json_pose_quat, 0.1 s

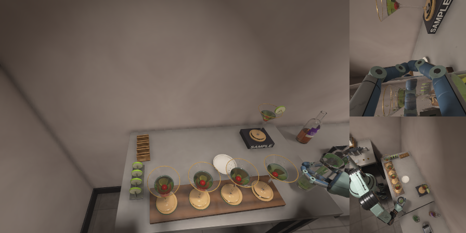R 375 -374 156, 84 53 -13, -34 32 -88, 5, tips 0 -3 144, 7 3 145, -17 11 141. Base. Camera 53 203 751, 75 -6 -66, -8 -100 0
{"arm": {"position": [0.375, -0.374, 0.156], "rotation": [0.634, -0.555, 0.509, -0.175], "gripper": 0.005, "thumb": [0.000, -0.003, 0.144], "index": [0.007, 0.003, 0.145], "middle": [-0.017, 0.011, 0.141]}, "base": [0.000, 0.000, 0.000]}

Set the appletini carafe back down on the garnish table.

{"arm": {"position": [0.370, -0.380, 0.133], "rotation": [0.629, -0.543, 0.530, -0.170], "gripper": 0.016, "thumb": [0.000, 0.017, 0.130], "index": [-0.022, -0.012, 0.122], "middle": [0.005, -0.003, 0.130]}}
